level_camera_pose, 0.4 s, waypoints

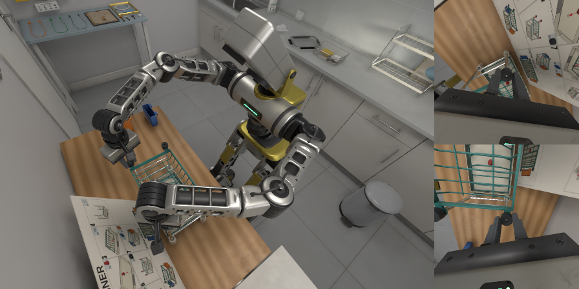R -273 634 387, 0 100 0, -58 0 -82, 24. L -113 634 170, 0 100 0, -100 0 7, 25. Base. Camera 852, 5 79 60, 100 -7 0
R432658347500600500442500418024 L472659293500600500400500507025 B500500500

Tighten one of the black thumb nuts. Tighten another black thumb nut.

R432658346500600500441500419036 L472659293500600500400500508036
